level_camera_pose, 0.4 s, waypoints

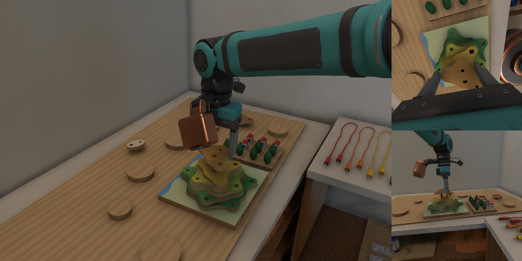R 45 420 670, 0 100 0, 87 0 -50, 79. Camera 503, 0 49 87, 100 1 0
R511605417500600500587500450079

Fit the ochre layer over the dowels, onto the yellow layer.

R511607418500600500586500450069
